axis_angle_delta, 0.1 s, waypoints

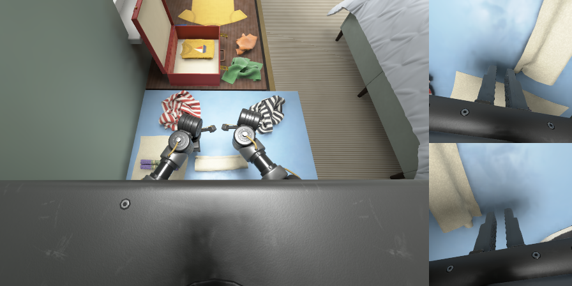R 450 -127 855, 1 0 -100, 99 10 1, 14. L 428 86 854, 1 0 -100, -100 -9 -1, 14. Base. Head 0 66. Camera 110 0 1617, 41 0 -91, 0 -100 0

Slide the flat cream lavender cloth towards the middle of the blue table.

right position: -0.2 -0.1 1.3; rotation: 0.01 0.98 -0.19 0.4
left position: -0.2 0.0 1.3; rotation: -0.28 0.13 0.95 0.1
base: 0.0 0.0 0.0
head: -0.8 0.0
